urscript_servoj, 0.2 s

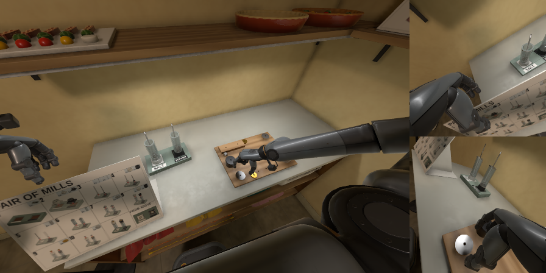R joints 69 98 -113 125 100 -10 -18, 411 -303 71, -12 10 -99, 76 65 -2, 41, tips 17 7 124, 27 86 125, 6 44 75, -13 40 67. L joints 57 115 -55 114 -79 72 -145, 434 356 337, -34 -9 -94, -90 -26 35, 59, tips 17 -9 124, 27 -85 125, 6 -85 125, -16 -85 121. Torso joints 775. Base. Head -16 47. Camera 127 -22 679, 66 -19 -73, -28 -96 0
servoj([1.2078, 1.7093, -1.9636, 2.1850, 1.7524, -0.1704, -0.3154]) # right
rq_move(145) # right
set_thumb([0.017, 0.007, 0.124]) # right
set_index([0.027, 0.086, 0.125]) # right
set_middle([0.006, 0.044, 0.075]) # right
set_ring([-0.013, 0.040, 0.067]) # right
servoj([0.9877, 2.0071, -0.9549, 1.9866, -1.3728, 1.2487, -2.5391]) # left
rq_move(97) # left
set_thumb([0.017, -0.009, 0.124]) # left
set_index([0.027, -0.085, 0.125]) # left
set_middle([0.006, -0.085, 0.125]) # left
set_ring([-0.016, -0.085, 0.121]) # left
set_torso([0.775])
set_base([0.000, 0.000, 0.0000])
set_head([-0.2797, 0.8202])

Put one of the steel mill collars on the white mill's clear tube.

servoj([1.1988, 1.6776, -2.0075, 2.1780, 1.6194, -0.1193, -0.2021]) # right
rq_move(151) # right
set_thumb([0.017, 0.009, 0.124]) # right
set_index([0.027, 0.083, 0.125]) # right
set_middle([0.006, 0.044, 0.074]) # right
set_ring([-0.013, 0.040, 0.066]) # right
servoj([0.9877, 2.0057, -0.9547, 1.9857, -1.3735, 1.2495, -2.5389]) # left
rq_move(96) # left
set_base([0.000, 0.000, -0.0001])
